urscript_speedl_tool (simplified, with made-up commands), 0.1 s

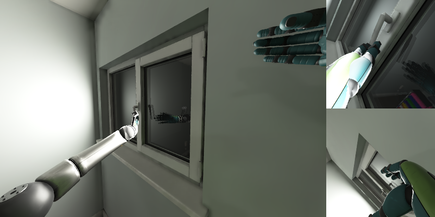R 185 -113 190, -90 -11 43, 44 -31 84, 96, tips 15 -12 123, 21 106 124, 4 106 125, -13 107 122, -28 104 102. L -122 181 731, 64 26 72, 69 21 -69, 29, tips 56 -104 74, 26 -143 96, 5 -153 102, -17 -145 97, -39 -121 88. Camera 1517, 0 8 100, 100 0 0

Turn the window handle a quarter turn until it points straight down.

right: speedl(in_tool([0.000, 0.000, 0.000, 0.00, 0.00, 0.00]), a=5)
right: rq_move(0)
right: set_thumb([0.000, 0.000, 0.000])
right: set_index([0.000, 0.000, 0.000])
right: set_middle([0.000, 0.000, 0.000])
right: set_ring([0.000, 0.000, 0.000])
right: set_little([0.000, 0.000, 0.000])
left: speedl(in_tool([-0.050, 0.020, -0.018, -0.10, -0.48, 0.51]), a=5)
left: rq_move(177)
left: set_thumb([0.000, 0.000, 0.000])
left: set_index([0.000, 0.000, 0.000])
left: set_middle([0.000, 0.000, 0.000])
left: set_ring([0.000, 0.000, 0.000])
left: set_little([0.000, 0.000, 0.000])
